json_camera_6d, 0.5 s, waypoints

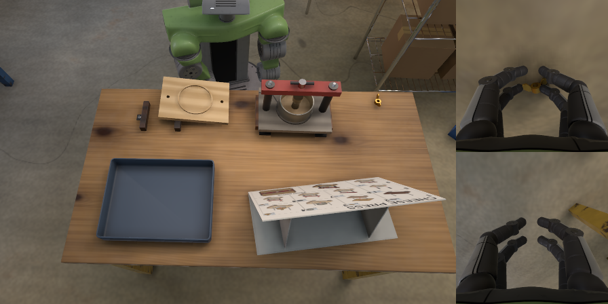R -547 -139 1730, 2 43 90, 70 64 -32, 17, tips 18 -17 147, 18 17 147, -18 17 147, -18 -17 147. L 280 134 1884, -8 45 89, 77 59 -23, 16, tips 18 18 145, 18 -15 144, -18 -23 146, -18 22 146. Base. Camera 1790, -2 -42 -91
{"right": {"position": [-0.547, -0.139, 1.730], "rotation": [0.711, -0.643, 0.284, 0.702, 0.637, -0.317], "gripper": 0.017, "thumb": [0.018, -0.017, 0.147], "index": [0.018, 0.017, 0.147], "middle": [-0.018, 0.017, 0.147], "ring": [-0.018, -0.017, 0.147]}, "left": {"position": [0.280, 0.134, 1.884], "rotation": [0.627, -0.672, 0.394, 0.775, 0.591, -0.226], "gripper": 0.016, "thumb": [0.018, 0.018, 0.145], "index": [0.018, -0.015, 0.144], "middle": [-0.018, -0.023, 0.146], "ring": [-0.018, 0.022, 0.146]}, "base": [0.000, 0.000, 0.000]}

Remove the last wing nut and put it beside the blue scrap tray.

{"right": {"position": [-0.547, -0.139, 1.730], "rotation": [0.711, -0.642, 0.285, 0.702, 0.637, -0.317], "gripper": 0.017, "thumb": [0.019, -0.017, 0.147], "index": [0.018, 0.016, 0.147], "middle": [-0.018, 0.018, 0.147], "ring": [-0.018, -0.017, 0.147]}, "left": {"position": [0.279, 0.130, 1.875], "rotation": [0.627, -0.673, 0.393, 0.775, 0.591, -0.225], "gripper": 0.015, "thumb": [0.018, 0.016, 0.144], "index": [0.018, -0.015, 0.144], "middle": [-0.018, -0.014, 0.144], "ring": [-0.018, 0.015, 0.144]}, "base": [0.000, 0.000, 0.000]}
